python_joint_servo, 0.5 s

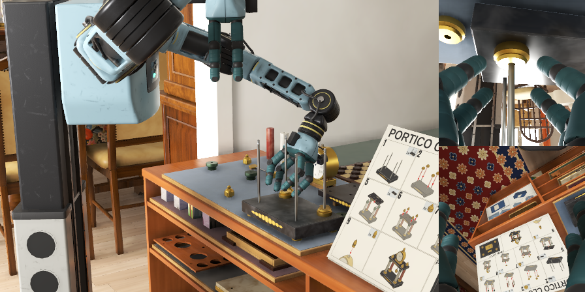R joints 128 73 -85 136 130 -109 -19, 268 -231 424, 0 0 -100, 0 100 0, 112, tips 19 -66 131, 19 66 131, -19 66 131, -19 -66 131. L joints 63 48 -88 81 -70 83 -26, 392 194 77, -49 -37 -79, 61 -79 0, 47, tips 18 31 131, 19 -32 131, -19 -28 131, -19 28 131. Torso joints 752. Base. Camera 276 -1463 603, -2 97 -25, 100 1 -2
right.servo_j([2.235, 1.273, -1.475, 2.380, 2.263, -1.904, -0.333])
right.gripper.move(0.112)
right.move_thumb(0.019, -0.066, 0.131)
right.move_index(0.019, 0.066, 0.131)
right.move_middle(-0.019, 0.066, 0.131)
right.move_ring(-0.019, -0.066, 0.131)
left.servo_j([1.096, 0.830, -1.540, 1.410, -1.214, 1.454, -0.447])
left.gripper.move(0.047)
left.move_thumb(0.018, 0.031, 0.131)
left.move_index(0.019, -0.032, 0.131)
left.move_middle(-0.019, -0.028, 0.131)
left.move_ring(-0.019, 0.028, 0.131)
torso.move(0.752)
base.move(0.000, 0.000, 0.000)

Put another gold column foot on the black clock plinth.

right.servo_j([2.234, 1.274, -1.476, 2.381, 2.262, -1.903, -0.334])
left.servo_j([1.183, 0.838, -1.522, 1.369, -1.183, 1.562, -0.471])
left.gripper.move(0.046)
left.move_thumb(0.018, 0.031, 0.132)
left.move_index(0.019, -0.031, 0.131)
left.move_middle(-0.019, -0.031, 0.131)
left.move_ring(-0.019, 0.031, 0.131)
